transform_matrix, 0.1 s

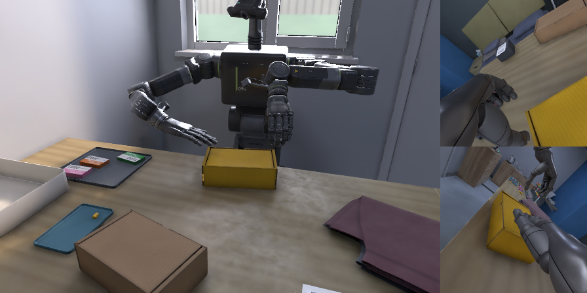R 523 -150 865, 3 34 -94, 11 93 34, 29, tips 55 104 74, 26 142 99, 4 153 102, -18 145 97, -40 123 85. L 567 132 954, 19 3 -98, -97 -15 -19, 60, tips 15 -8 125, 21 -81 126, 4 -85 125, -13 -84 121, -28 -89 109. Base. Camera 1480 177 1321, -89 -21 -40, -23 97 0
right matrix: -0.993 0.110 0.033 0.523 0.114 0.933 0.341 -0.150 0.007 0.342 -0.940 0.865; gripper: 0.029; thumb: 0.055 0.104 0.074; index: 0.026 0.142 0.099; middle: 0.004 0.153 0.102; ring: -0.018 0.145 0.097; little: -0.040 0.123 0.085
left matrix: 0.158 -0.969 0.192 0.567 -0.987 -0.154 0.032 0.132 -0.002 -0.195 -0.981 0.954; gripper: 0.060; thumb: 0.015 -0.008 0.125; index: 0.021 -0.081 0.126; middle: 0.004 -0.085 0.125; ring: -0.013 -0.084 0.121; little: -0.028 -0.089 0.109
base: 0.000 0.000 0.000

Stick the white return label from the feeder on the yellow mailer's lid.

right matrix: -0.994 0.109 0.032 0.524 0.113 0.934 0.339 -0.159 0.007 0.341 -0.940 0.870; gripper: 0.028; index: 0.027 0.144 0.096; middle: 0.005 0.153 0.102
left matrix: 0.176 -0.936 0.306 0.588 -0.984 -0.164 0.064 0.187 -0.010 -0.313 -0.950 0.958; gripper: 0.042; thumb: 0.015 -0.018 0.125; index: 0.021 -0.073 0.125; middle: 0.004 -0.073 0.125; ring: -0.013 -0.072 0.121; little: -0.027 -0.078 0.109
